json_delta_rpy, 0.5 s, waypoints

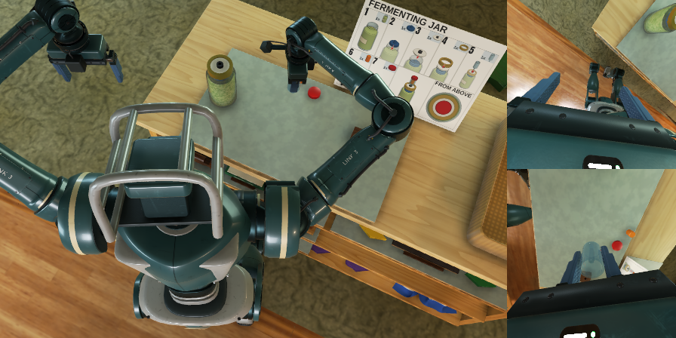R 480 -258 217, 1 1 -100, 100 2 1, 35. L 353 223 418, 0 0 -100, 0 -100 0, 110. Base. Camera -239 -152 1292, 39 0 -92, 2 -100 0

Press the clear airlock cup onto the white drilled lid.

{"right": {"position": {"x": 62.5, "y": 179.4, "z": 48.1}, "rotation": {"roll": 0.1, "pitch": 0.0, "yaw": 2.0}, "grip": 0.23}, "left": {"position": {"x": 0.0, "y": -0.1, "z": 0.0}}, "base": {"forward": -0.2, "left": 0.1, "turn_left": 0.0}}
